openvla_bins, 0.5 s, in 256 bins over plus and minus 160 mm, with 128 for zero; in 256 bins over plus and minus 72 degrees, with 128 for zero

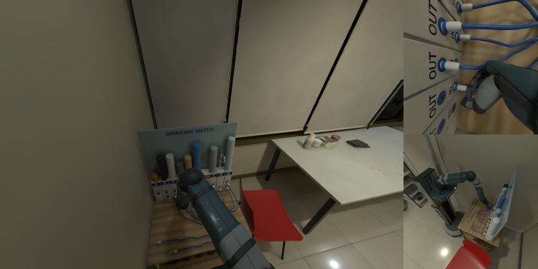R -198 482 994, -73 4 68, 48 74 47, 6, tips 18 31 106, 18 61 107, 6 43 72. Camera 1775, 0 -84 -54

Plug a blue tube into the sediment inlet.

129 127 127 128 128 128 28 128 129 128 128 129 128 128 128 130
